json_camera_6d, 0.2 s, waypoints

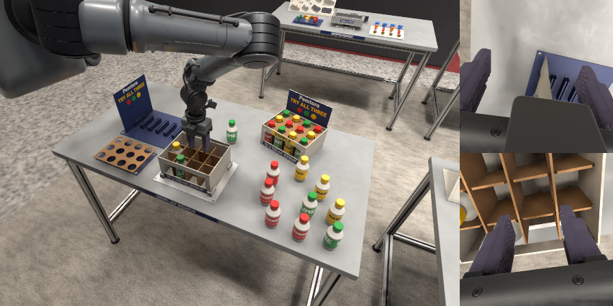R -112 -26 1000, 0 73 69, 91 29 -31, 50. L -414 -507 1324, 3 69 72, 93 24 -27, 94. Base. Camera 826, 1 -73 -68
{"right": {"position": [-0.112, -0.026, 1.000], "rotation": [0.423, -0.622, 0.659, 0.906, 0.291, -0.308], "gripper": 0.050}, "left": {"position": [-0.414, -0.507, 1.324], "rotation": [0.361, -0.682, 0.636, 0.932, 0.241, -0.271], "gripper": 0.094}, "base": [0.000, 0.000, 0.000]}

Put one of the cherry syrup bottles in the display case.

{"right": {"position": [-0.023, 0.006, 0.965], "rotation": [0.412, -0.619, 0.668, 0.911, 0.285, -0.297], "gripper": 0.050}, "left": {"position": [-0.414, -0.506, 1.324], "rotation": [0.361, -0.681, 0.637, 0.932, 0.241, -0.271], "gripper": 0.094}, "base": [0.000, 0.001, 0.000]}
